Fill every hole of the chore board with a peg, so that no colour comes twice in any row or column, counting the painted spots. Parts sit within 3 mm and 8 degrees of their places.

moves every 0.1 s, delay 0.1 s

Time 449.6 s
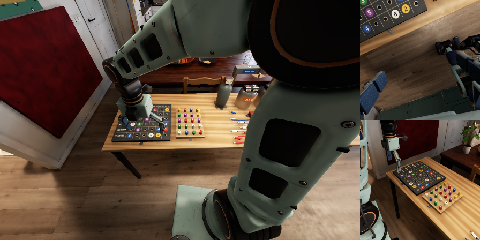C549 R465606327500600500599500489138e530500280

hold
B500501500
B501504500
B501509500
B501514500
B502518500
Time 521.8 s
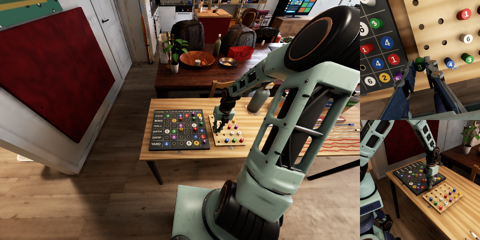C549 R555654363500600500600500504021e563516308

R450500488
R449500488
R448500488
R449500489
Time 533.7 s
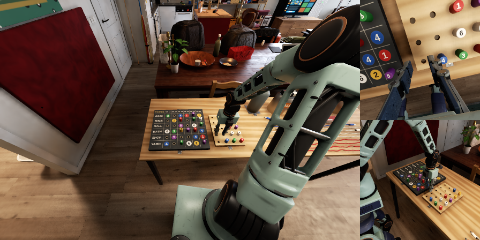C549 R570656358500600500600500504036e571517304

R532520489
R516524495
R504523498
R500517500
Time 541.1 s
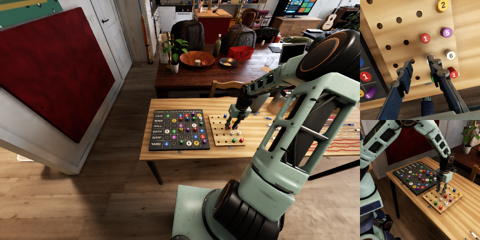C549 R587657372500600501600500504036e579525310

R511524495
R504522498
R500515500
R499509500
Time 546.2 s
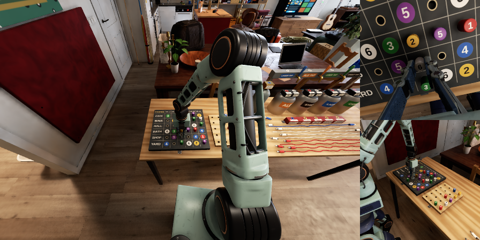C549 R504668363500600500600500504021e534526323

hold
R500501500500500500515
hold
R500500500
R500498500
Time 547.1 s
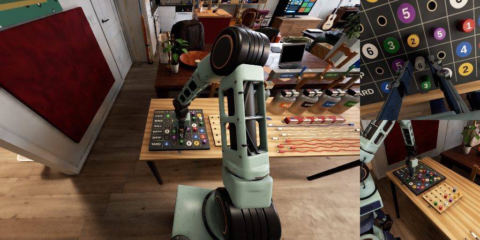C549 R504665363500600500600500504036e535523321

R523475508
R539482513
R549490517
R552496517e533503500
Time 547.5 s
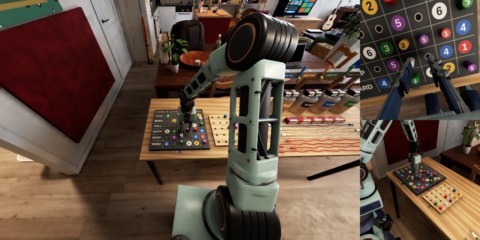C549 R514656366500600500600500504036e542520317

R552500517
R554501518
R553501517
R552500517
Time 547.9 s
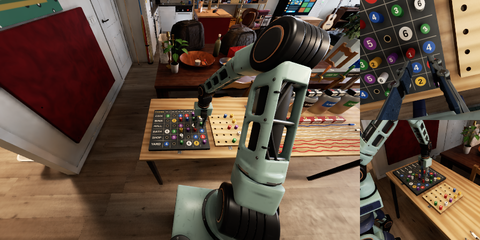C549 R539655376500600500600500504036e559523317

R553500517
R553500517
R554501518
R552501517
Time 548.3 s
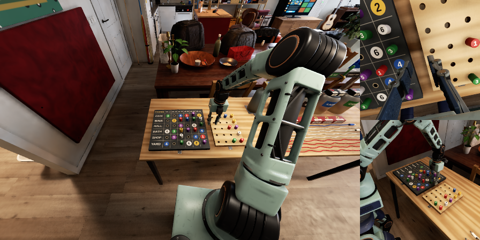C549 R560655383500600500600500504036e567526318

R551500517
R552500517
R554502517
R551505517e524526505
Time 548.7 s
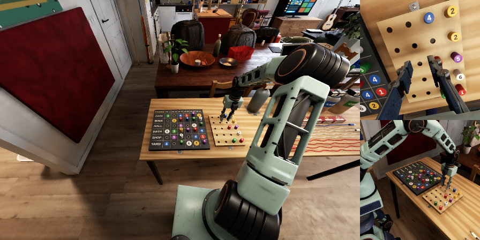C549 R582655391500600500600500504036e578534320

R541512514
R531519510
R518524506
R506524503
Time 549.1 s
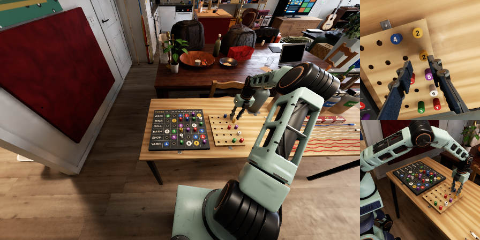C549 R601659397499600500600501504036e586546323

R499517501
R498511500
hold
hold
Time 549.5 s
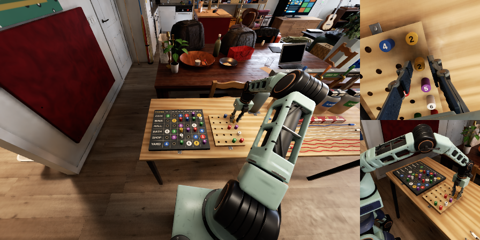C549 R603668398500600500600500504036e587551325

R500500500
hold
R500500500500500500476
hold
hold
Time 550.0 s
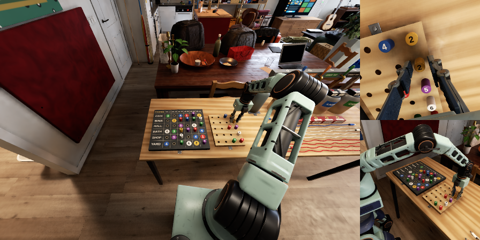C549 R603668398500600500600500504036e587551325

hold
hold
hold
hold
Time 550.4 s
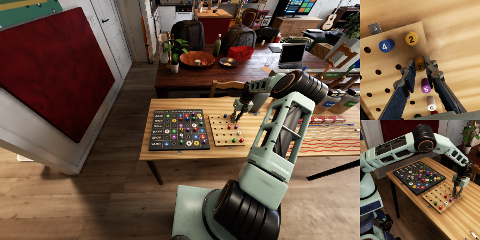C549 R602668398500600500600500504021e587551325

R500496500
R500490500
R499482500
R495475500
R482473498
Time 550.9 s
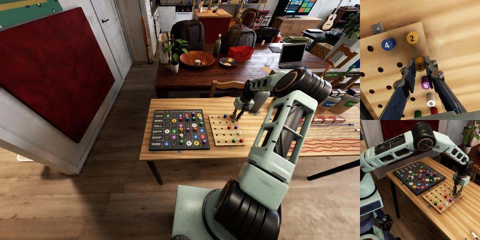C549 R602662398500600501600500504021e586546323

R467476497
R456485497
R451494496
R448498495
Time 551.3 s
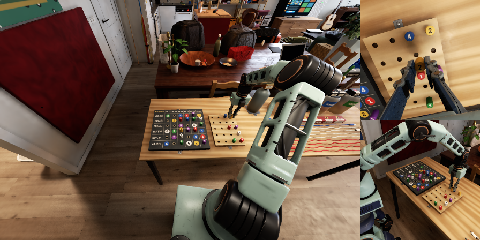C549 R590654397500600501600499504021e580539322

R448499495
R447500496e480491503
R448500496
R449500496
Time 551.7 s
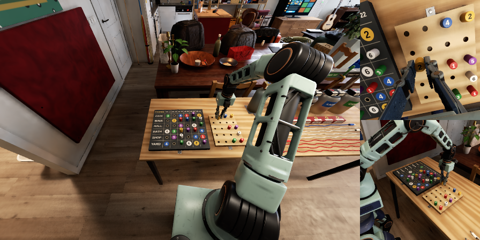C549 R564653394501600500600499504021e567532323

R448500496
R447500496
R448500496
R449501495
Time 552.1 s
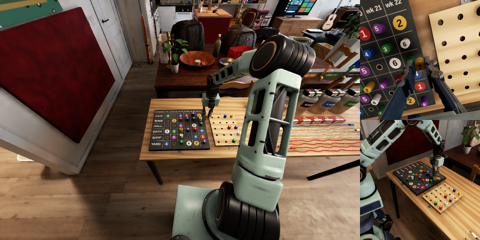C549 R544653392500600500600500504021e559530324

R450502496
R456507496
R463513497
R476518498500500501500e491511509
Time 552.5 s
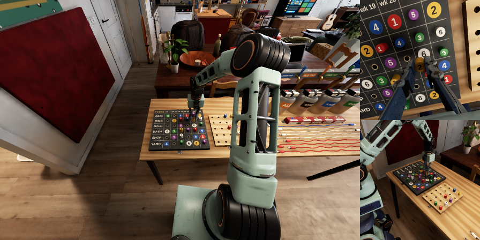C549 R521656389501600500600499504021e545531327

R486519499e496512509
R494515500e498508506
R499510500e499505504
Re500502502
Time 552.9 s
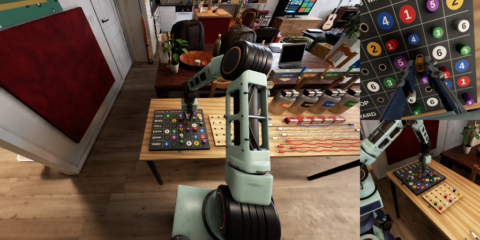C549 R515662389500600500600500504021e544534330

hold
hold
hold
R500502500
R500505500
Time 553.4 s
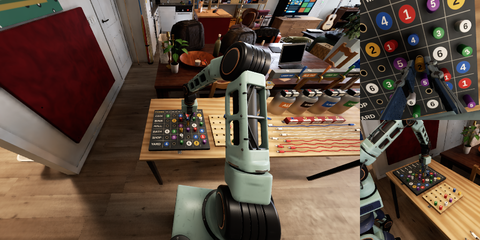C549 R515663389500600500600500504021e544535331

R500508501
R500510501
R500509500
R500507499
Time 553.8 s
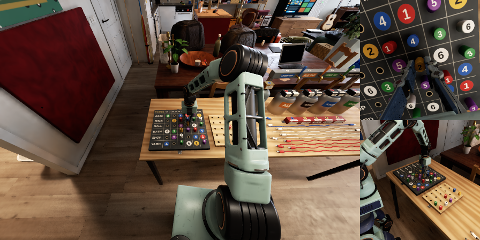C549 R515666389500600500600500504021e544537332

R500504499
R500502500
hold
hold
R500501500500500500515
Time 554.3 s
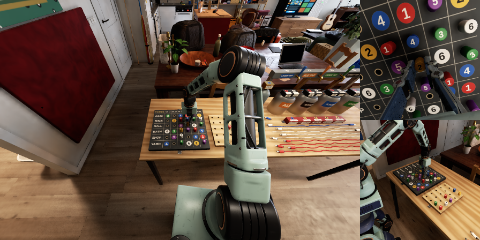C549 R515668389500600500600500504021e543538333

hold
R500500500
R500498500
R500494500
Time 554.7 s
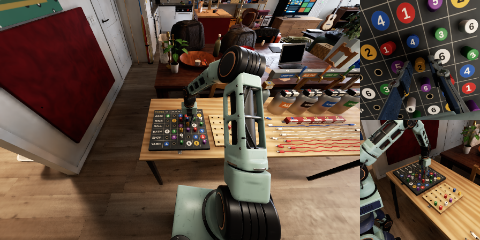C549 R515668389500600500600500504036e543537332

R500490500
R502482499
R506476498
R518476492
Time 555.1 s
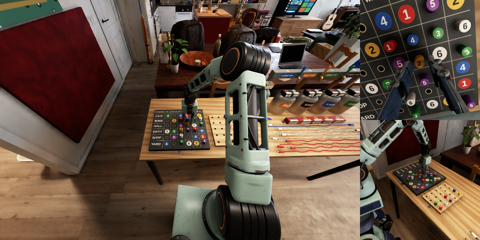C549 R516661388500600500600500504036e545533329

R532480485
R542488481
R547495479
R548499479e526489483
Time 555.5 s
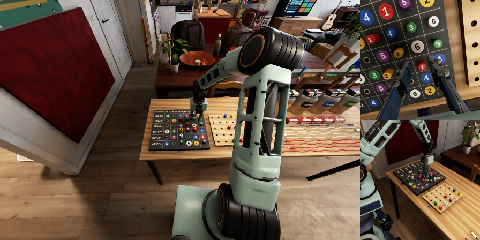C549 R531655382500600501600500504036e551526323

R547500479e526491484
R547500479e524492484
R547500479e522493483
R547500478e522494483
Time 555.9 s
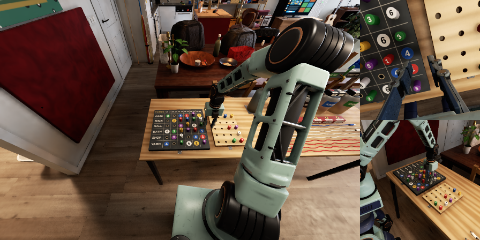C549 R554655372499600501600501504036e565521313

R547500479e521495483
R547500479e521496483
R546500478e520498483
R547502479e521500484
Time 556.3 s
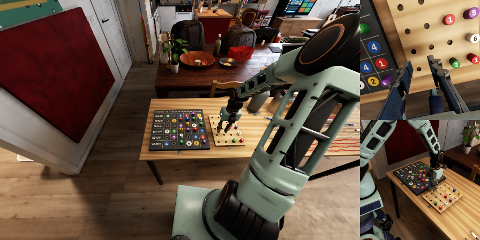C549 R575655363500600500600500504036e575519305

R545506480
R534514484
R523521489
R512524495
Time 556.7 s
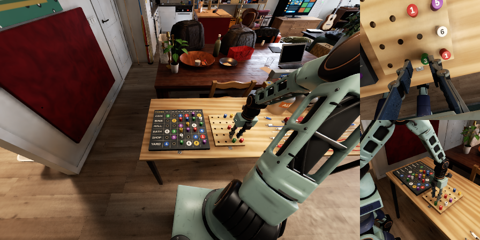C549 R590659357499600500600501504036e581520302

R504522499
R499515500
R500509500
R500504500
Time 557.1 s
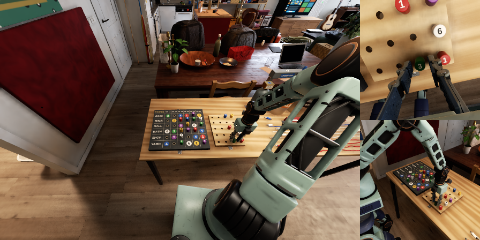C549 R592667356500600500600500504036e585525306

hold
hold
hold
R500500500500500500476
hold
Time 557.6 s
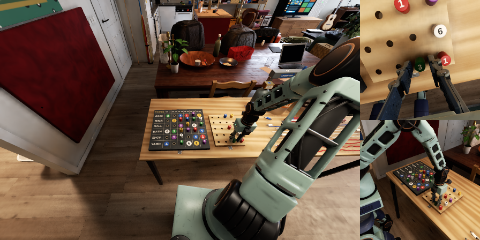C549 R592668356500600500600500504036e585526307

hold
hold
hold
hold
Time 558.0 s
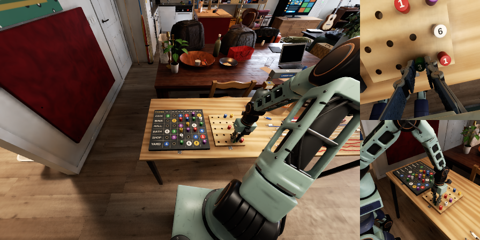C549 R592668356500600500600500504021e585526307

hold
R500496500
R500491500
R499482500
R495475501
R482473503
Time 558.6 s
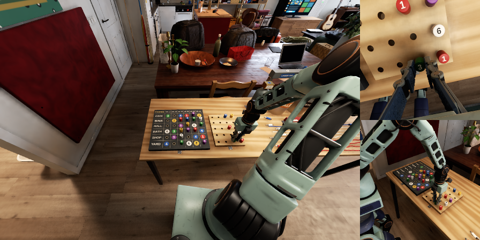C549 R591662356500600500600500504021e582522303

R468475504
R456484506
R451494506
R449499507
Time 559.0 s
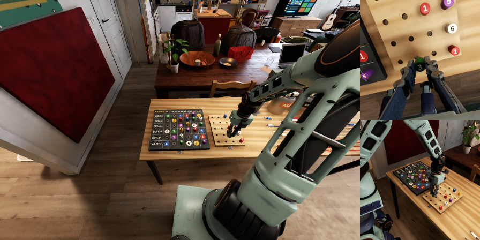C549 R576654358500600500600500504021e572516303

R449500506
R448500506e479499510
R449500506e480500510
R449500507e478501511
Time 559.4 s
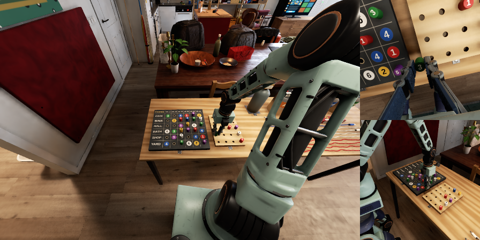C549 R556654360500600500600500504021e564515306

R448500507e476502511
R448501506e476503511
R451502506e477505512
R456507506e479508514
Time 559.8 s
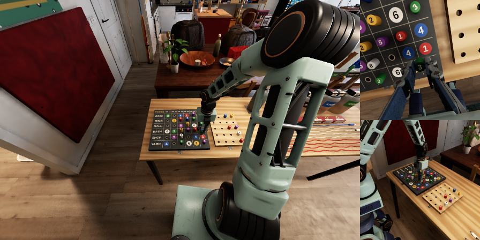C549 R531654362500600500600500504021e550516312

R464513504e482511515
R476517503
R487519501
R495515501
